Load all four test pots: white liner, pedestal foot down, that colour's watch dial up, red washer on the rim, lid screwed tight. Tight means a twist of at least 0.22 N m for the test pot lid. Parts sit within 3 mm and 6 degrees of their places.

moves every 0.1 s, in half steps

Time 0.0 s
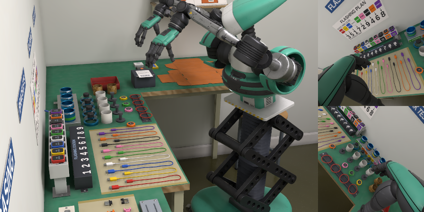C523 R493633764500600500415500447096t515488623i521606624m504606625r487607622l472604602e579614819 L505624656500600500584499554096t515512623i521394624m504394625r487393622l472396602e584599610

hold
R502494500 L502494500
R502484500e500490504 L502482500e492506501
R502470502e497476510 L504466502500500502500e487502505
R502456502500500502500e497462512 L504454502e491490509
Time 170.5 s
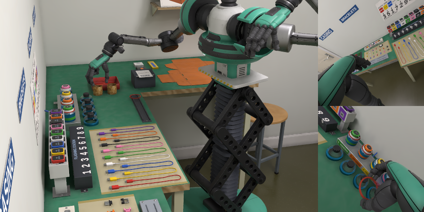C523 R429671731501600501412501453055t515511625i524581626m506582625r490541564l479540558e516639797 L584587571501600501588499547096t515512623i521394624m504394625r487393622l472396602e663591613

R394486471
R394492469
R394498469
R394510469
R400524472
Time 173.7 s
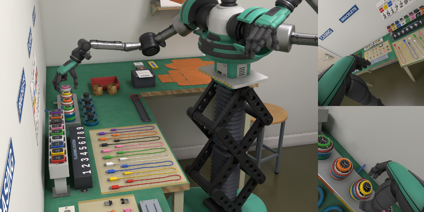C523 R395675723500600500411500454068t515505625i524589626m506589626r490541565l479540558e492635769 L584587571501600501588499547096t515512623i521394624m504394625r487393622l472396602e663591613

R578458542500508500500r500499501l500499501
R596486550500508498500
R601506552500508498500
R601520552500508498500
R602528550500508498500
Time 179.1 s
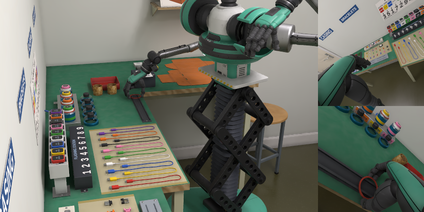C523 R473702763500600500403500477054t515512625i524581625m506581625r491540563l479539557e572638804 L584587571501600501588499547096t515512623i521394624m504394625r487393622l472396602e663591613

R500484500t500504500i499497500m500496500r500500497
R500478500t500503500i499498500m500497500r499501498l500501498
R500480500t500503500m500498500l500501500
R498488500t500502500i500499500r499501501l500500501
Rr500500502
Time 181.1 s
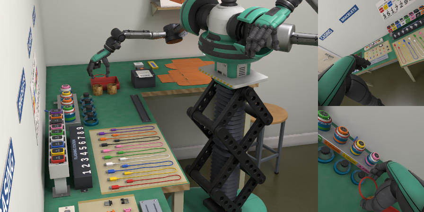C523 R426670753501600500403501477055t515510625i524580625m506580626r490540564l479539558e522631807 L584587571501600501588499547096t515512623i521394624m504394625r487393622l472396602e663591613

R390480477
R388488477
R388496473
R390508471
R394526469
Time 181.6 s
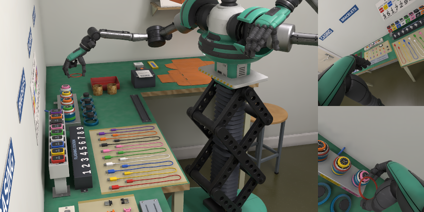C523 R398669748501600500403501478055t515510625i524580625m506580626r490540564l479539558e500631789 L584587571501600501588499547096t515512623i521394624m504394625r487393622l472396602e663591613

R414542473502498502500
R446556481
R473550487
R493530493
hold
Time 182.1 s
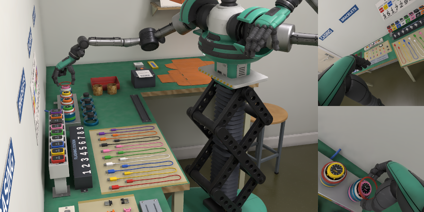C523 R387678745500600500403500477055t515510625i524580625m506580626r490540564l479539558e491631774 L584587571501600501588499547096t515512623i521394624m504394625r487393622l472396602e663591613

R502504496
hold
R500506496
R500516498
R500520498
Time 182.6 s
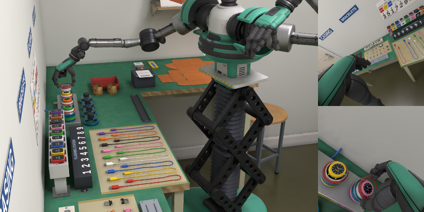C523 R387681744500600500403500477055t515510625i524580625m506580626r490540564l479539558e491631774 L584587571501600501588499547096t515512623i521394624m504394625r487393622l472396602e663591613

R502520498
R500516500
R500518500
R500514500
hold
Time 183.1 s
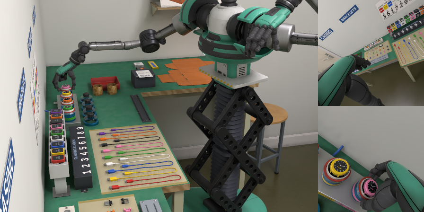C523 R387685744500600500403500477055t515510625i524580625m506580626r490540564l479539558e492632773 L584587571501600501588499547096t515512623i521394624m504394625r487393622l472396602e663591613

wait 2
Rt500501500i500499500m500499500
Rt500499500i500499500m500499500
Ri500501500m500501500
R500498500t500498500i500502500m500502500
R500480500t500498500i500503500m500503500
R504456498500498500500t500497500i500503500m500503500
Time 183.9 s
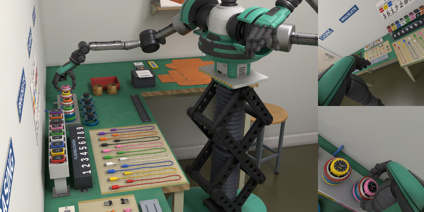C523 R387684744500600500403500477059t515508625i524582625m506583626r490540564l479539558e492632773 L584587571501600501588499547096t515512623i521394624m504394625r487393622l472396602e663591613

R521438488500496500500t500494500i500507500m500508500r500500501
R543434474498492500500t500496500l500500501
R568450459498490500500r500500501
R586468448500490498500r500500501
R594486443500492498500i500501500
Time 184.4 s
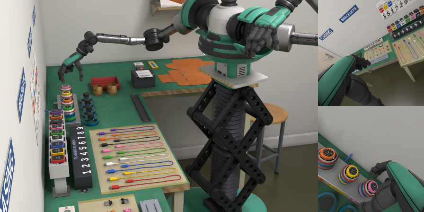C523 R400671736499600500404500471071t515504625i524589625m506590626r490540565l479539559e497633783 L584587571501600501588499547096t515512623i521394624m504394625r487393622l472396602e663591613

R594494443500492498500
R594504443498490498500
R594508443498490498500
R594512441498490498500
R594514441500490500500
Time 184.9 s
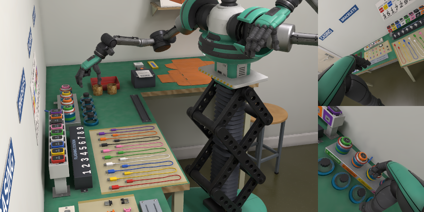C523 R424671721500600500407500463071t515504625i524590626m506590626r490540566l479539559e506637790 L584587571501600501588499547096t515512623i521394624m504394625r487393622l472396602e663591613

R594516443500490500500e523512510
R594520443500490498500e520514506
R592522443500490498500
R588526444500490498500
R573526455
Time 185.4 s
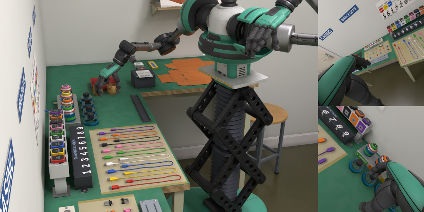C523 R448676707500600500411500455071t515504625i524590626m506590626r490540566l479539559e512642791 L584587571501600501588499547096t515512623i521394624m504394625r487393622l472396602e663591613

R555524467500496500500
R532516481
hold
R500500500498498498500
hold
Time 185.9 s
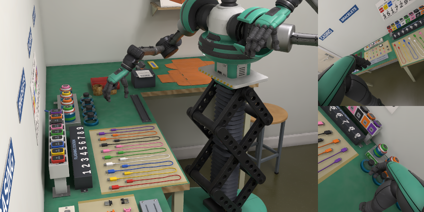C523 R456680702500600500412500453071t515504625i524590626m506590626r490540566l479539559e514645790 L584587571501600501588499547096t515512623i521394624m504394625r487393622l472396602e663591613

hold
B501500500
R500500500 B506496500
B515489501
B525482502
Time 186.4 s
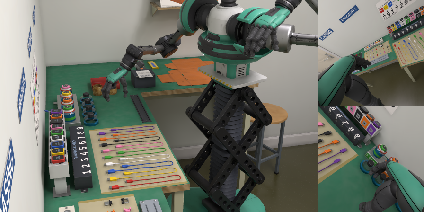C523 R454679702499600500412499453071t515504625i524590626m506590626r490540566l479539559e511644790 L583587571500600501588500547096t515512623i521394624m504394625r487393622l472396602e660591613

B534477502
B539474502
B539473502
B535476502
B527481501
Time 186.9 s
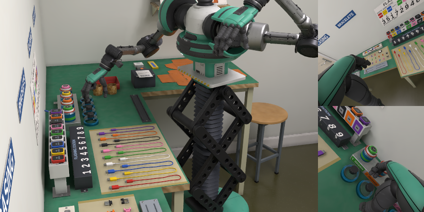C523 R429680704501600500412500452071t515504625i524590626m506590626r490540566l479539559e488644792 L558587574501600501588499548096t515512623i521394624m504394625r487393622l472396602e638591616

B517488501
B507495500
hold
hold
hold
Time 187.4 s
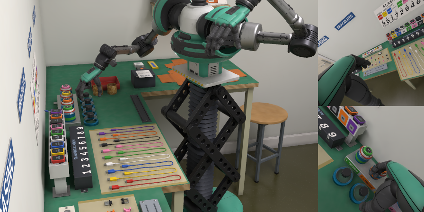C523 R425680705500600500412500452072t515504625i524590626m506590626r490540566l479539559e483644793 L554587575501600501588499548096t515512623i521394624m504394625r487393622l472396602e633591617

hold
hold
hold
hold
hold
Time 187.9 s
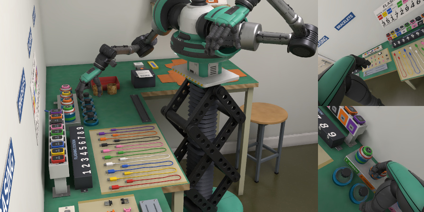C523 R425680705500600500412500452072t515504625i524590626m506590626r490540566l479539559e482644793 L554587575501600501588499548096t515512623i521394624m504394625r487393622l472396602e633591617

hold
R500500498t500498500
R502506482500498500500t500504500i500494500m500494500
R504512460500496500500t500510500i500489500m500489500
R506522438500492500500i500489500m500488500
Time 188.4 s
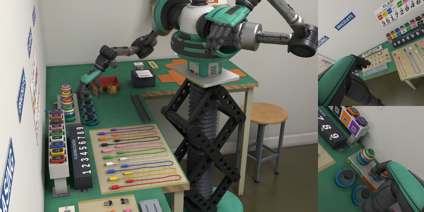C523 R425681701500600500413500451063t515507625i524584626m506585626r490540566l479539559e482646790 L554587575501600501588499548096t515512623i521394624m504394625r487393622l472396602e633591617

R509528427500490500500t500509500i500495500m500495500
R508528435500490500500t500498500
R505522450500494502500t501510499i499493499m500493498r500500499l500500499
R503512472500496502500t500500499i500497500m500497500r500500501l500500501
R501504490t500504500i500499500m500498500
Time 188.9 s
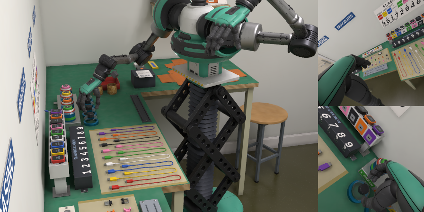C523 R427687686500600500416500445042t515518624i523575625m506575625r490540566l478539559e480652778 L554587575501600501588499548096t515512623i521394624m504394625r487393622l472396602e633591617

Rr500500501l500500501
Rt500501500
R500502502
R502512502
R502524502
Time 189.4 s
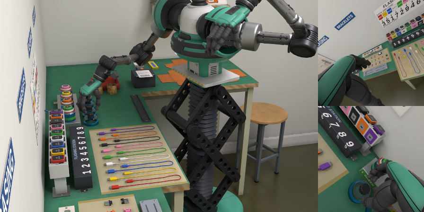C523 R427689687500600500416500445044t515517624i524576625m506576625r490540567l478539560e480652778 L554587575501600501588499548096t515512623i521394624m504394625r487393622l472396602e633591617

R502530502
R500530502
R500520500
hold
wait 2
Rt500505500i500495500m500495500
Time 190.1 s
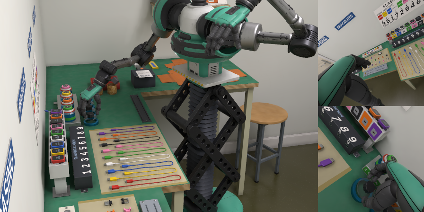C523 R427694687500600500416500445044t515517624i524576625m506576625r490540567l478539560e482653778 L554587575501600501588499548096t515512623i521394624m504394625r487393622l472396602e633591617

hold
Rt500505500i500495500m500495500
Rt500504500i500495500m500495500
Rt500504500i500495500m500495500
Rt500504500i500495500m500495500
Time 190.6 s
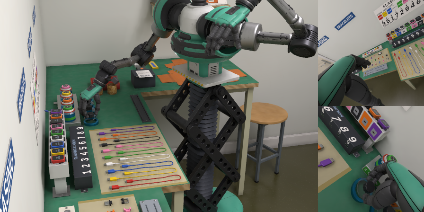C523 R427694687500600500416500445030t515524624i524568625m506568626r490540567l478539560e482653778 L554587575501600501588499548096t515512623i521394624m504394625r487393622l472396602e633591617

Rt500504500i500495500m500499500
Rt500504500i500495500m500501500
Rt500503499i500498499m500497499
Rt501509497i499496498m500494498r500500498l501500498
Rt501515496i499493498m500491497r500500497
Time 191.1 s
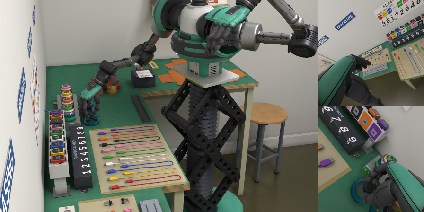C523 R427694687500600500416500445025t515526624i524565625m506566625r490540567l478539560e482653778 L554587575501600501588499548096t515512623i521394624m504394625r487393622l472396602e633591617

Rm500493497r500500497l501500497
R500486500500496500500r500500497
R500466500500490500500m500494498r500500497l501500497
R498452500500480500500r500500497
R498450500500470498500r500500497l500500498
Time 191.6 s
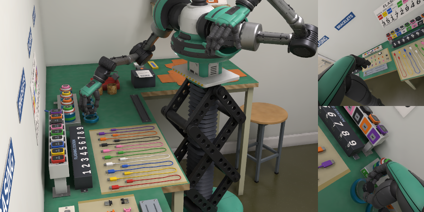C523 R427688687500600500421500439023t515527624i524565625m506565625r490540561l479539555e480651779 L554587575501600501588499548096t515512623i521394624m504394625r487393622l472396602e633591617

R494448499500462498500t501515496i498492498m500492498r500500497l500500498
R490450497500460500500t502516495i498492497m500492497l500500498
R484450494498460500500r500501497l500501498
R478452494498460500500t502516496l500501498
R473454491500458498500
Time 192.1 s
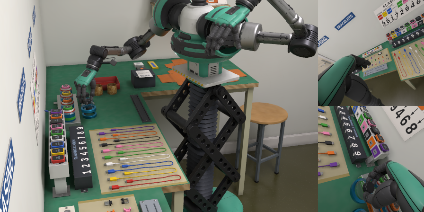C523 R424676686500600500446500416023t516527624i524565625m507565625r490541557l479540552e472643782 L554587575501600501588499548096t515512623i521394624m504394625r487393622l472396602e633591617

R469460489500458498500
R465464487500458500500i499492498r499501499l500501499
R461470486498460500500
R457476486500460500500
R455484484500460500500r500502499
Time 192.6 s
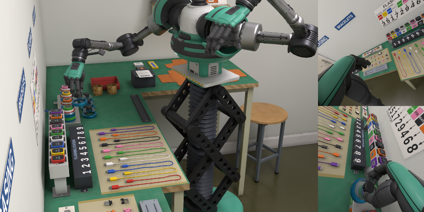C523 R416668683501600500477500403023t516527624i524565625m507565625r490542556l478541551e463637773 L554587575501600501588499548096t515512623i521394624m504394625r487393622l472396602e633591617

R453492483500458500500
R451500483500458500500
R459510486500462502500
R475526491500470502500
R488528497500480500500
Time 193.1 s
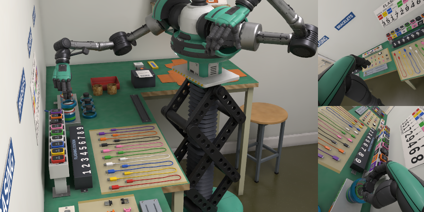C523 R404669679500600500515500401023t516527624i524565625m507565625r490543555l478541551e456632759 L554587575501600501588499548096t515512623i521394624m504394625r487393622l472396602e633591617

R496514500500490500500
hold
hold
R498508500
R496516502
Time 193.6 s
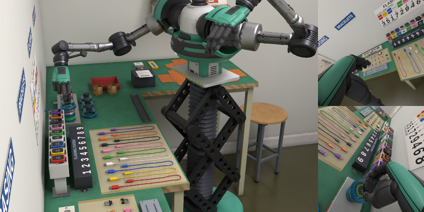C523 R403671679500600500519500402023t516527624i524565625m507565625r490543555l478541551e456632757 L554587575501600501588499548096t515512623i521394624m504394625r487393622l472396602e633591617

R498518502
R500512502500508500500
R500508500500546502500
R498504502500588502500
R500502504500612502500
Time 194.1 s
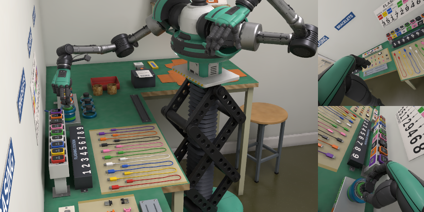C523 R403675679500600501498501400023t516527624i524565625m507564625r490543555l478541551e459636763 L554587575501600501588499548096t515512623i521394624m504394625r487393622l472396602e633591617

R498502504500616500500
R500502502500616500500
R500502502500618500500
R500500502500618502500
R500500502500618502500
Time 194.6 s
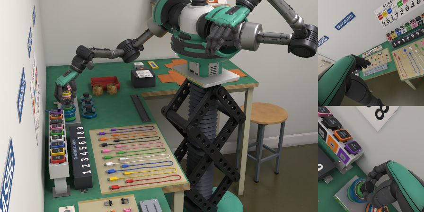C523 R403675679501600500413500450023t516527624i524565625m507565625r490543555l478541551e466644762 L554587575501600501588499548096t515512623i521394624m504394625r487393622l472396602e633591617

R500500502502618502500t500516496m499493498
R500500502502618500500
R502498502502618500500
R502498504502614500500e503474390
R504498502502600500500
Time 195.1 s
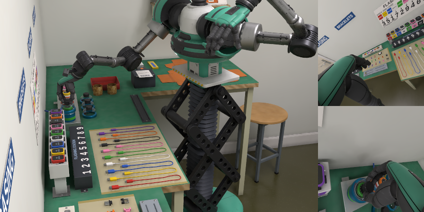C523 R403675679500600499419501558023t516527624i524565625m506565625r490543555l478541551e468644736 L554587574501600501588499548096t515512623i521394624m504394625r487393622l472396602e633591617

R502494502502588502500e516468401
R502494502500574502500e537472393
R506498503500546500500
hold
hold
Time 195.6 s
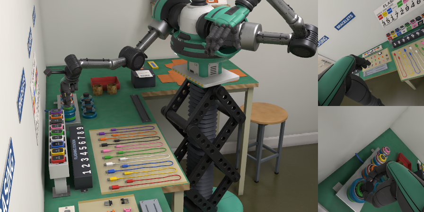C523 R403675679500600500459500591023t517528625i524566625m506565625r490543555l478541551e473638717 L554587574501600501588499548096t515512623i521394624m504394625r487393622l472396602e633591617

hold
Rt499512496i498493498m500495498
Rt499504499i499498499m500498499
Rt500499500i500501500m500501500
R502498502500492500500t500499500i500501500m500501500
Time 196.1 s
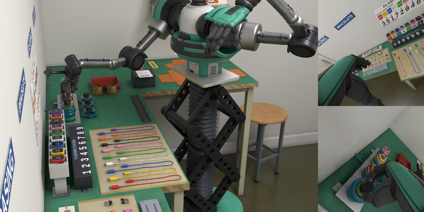C523 R404675679500600500460500591025t517526625i524567625m506565625r490543555l478541551e473638717 L554587574501600501588499548096t515512623i521394624m504394625r487393622l472396602e633591617

R498498502500454500500t500498500i500501500m500502500e495532548
R496500502500414498500t500498500i500502500m500503500
R498502500500390498500t499495500i500505500m500506500r500499501l500499501e500558606
R498500500498386498500t499490500i500510500m500511500r500499502l501498503
R500502500498386500500t498486500i499514500m500514500r500498506l501498505e490524618
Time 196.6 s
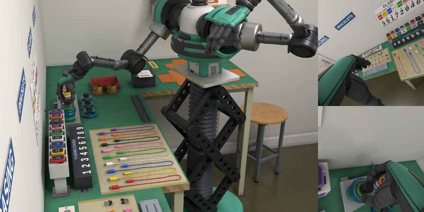C523 R403675679500600501410500543037t517521625i525573626m506572625r490542557l478540552e473649736 L554587575501600501588499548096t515512623i521394624m504394625r487393622l472396602e633591617

R500500498498386500500m500512500r500499504
R500500500498386500500r500499507
R498500502498386498500r500499505l500501503
R498498502498386498500l500500504
R498496502496386498500r500500502l500500502
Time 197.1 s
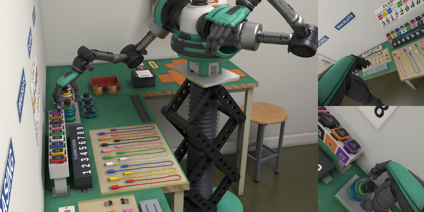C523 R404675679500600502416501446059t515510625i524584626m506584625r490540565l479540558e469648760 L554587575501600501588499548096t515512623i521394624m504394625r487393622l472396602e633591617

R498496502496388500500r500500501l500500501
R496496502496388500500l500500501
R496496500496388498500
R496498500496394498500
R496512500496432500500
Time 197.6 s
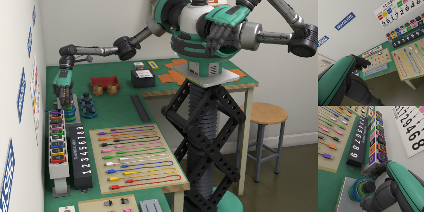C523 R404675679500600501490501401060t515509625i524584626m506584625r490540566l478539560e460638760 L554587575501600501588499548096t515512623i521394624m504394625r487393622l472396602e633591617

R498528498498472500500
R500524500
R500508500
hold
hold
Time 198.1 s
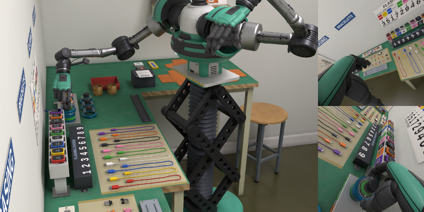C523 R403679679500600500511500401059t515510625i524584626m506584625r490540566l478539560e460637757 L554587575501600501588499548096t515512623i521394624m504394625r487393622l472396602e633591617

Rt500502500i500498500m500497500
Rt500504500i500495500m500495500
Rt500504500m500495500
R500500502500508500500t500504500i500499500m500499500
R500500502500546500500t500509499i500496499m500495499r500500499l501500499
R498502502500586500500t501520497i499490499m500490498r500500497l501500497
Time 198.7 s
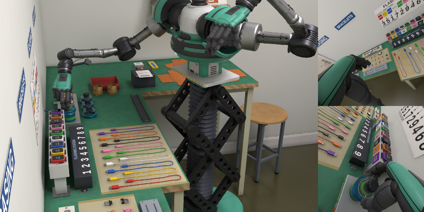C523 R403680679500600500490501401053t515513624i524581625m506581625r490540566l479539559e461639760 L554587574501600501588499548096t515512623i521394624m504394625r487393622l472396602e633591617

R500502500500608500500t502529494i499485498m500485496
R500500500500612502500t502527494r500500497l501500497
R498500498500614502500t502529494i498483498m499483496r500500497l501500498
R496500498500614500500r500500497l500500498
R496500498500614500500t503529494r500500497l500500498
